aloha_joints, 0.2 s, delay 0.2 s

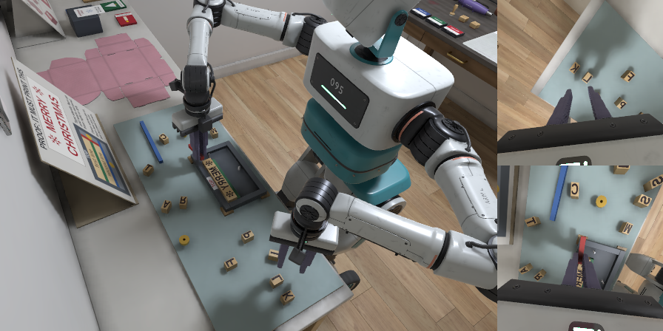R joints 100 38 -100 104 -83 84 -36, 450 -155 869, 1 0 -100, -98 -19 -1, 11. L joints 106 60 -105 119 -84 85 -73, 393 258 874, 1 0 -100, 76 -65 1, 40. Torso joints 288. Base. Camera 692 503 1626, -35 -56 -75, -88 47 7
[1.854, 1.054, -1.834, 2.081, -1.458, 1.483, -1.276, 0.31, 1.751, 0.662, -1.750, 1.811, -1.455, 1.469, -0.628, 0.09, 0.288, 0.000, 0.000, 0.000]

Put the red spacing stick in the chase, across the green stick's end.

[1.856, 1.045, -1.833, 2.079, -1.456, 1.490, -1.270, 0.32, 1.751, 0.719, -1.731, 1.948, -1.459, 1.488, -1.391, 0.07, 0.287, 0.000, 0.000, 0.000]
